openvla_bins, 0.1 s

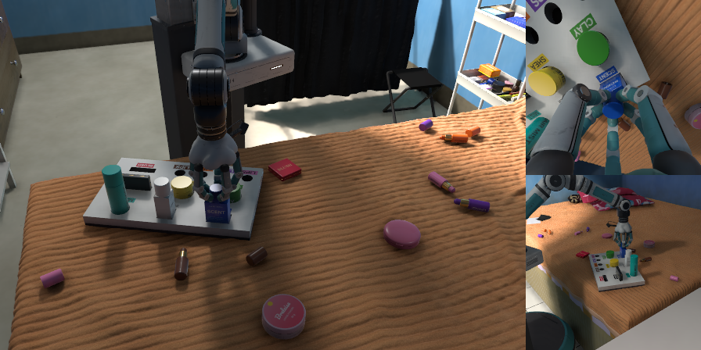R -104 36 1031, 0 81 59, -4 59 -81, 24, tips 0 -20 146, 19 -6 146, 12 16 146, -13 16 146, -19 -6 145. Base. Camera 1398, 1 -81 -59

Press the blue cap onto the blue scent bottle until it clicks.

128 130 129 128 128 128 15 128 128 128 128 128 128 128 128 128 128 128 128 128 128 128 128 128 128
